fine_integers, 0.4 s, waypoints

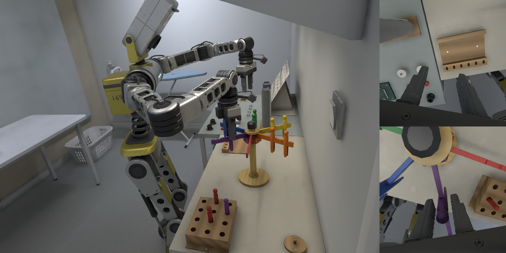R 381 -267 220, 0 0 -100, 24 -97 0, 25. L 517 98 282, 1 0 -100, -66 -75 0, 45. Base. Camera 301 -1077 628, -7 91 -40, 99 2 -13
38094,-26654,22036,-31182,-3723,33,2497,51668,9774,28196,-29365,11133,-94,4464,0,0,0

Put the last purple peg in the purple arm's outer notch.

38069,-26658,22495,-31210,-3681,21,2497,51659,9778,28227,-29370,11138,-104,4464,-7,-1,2
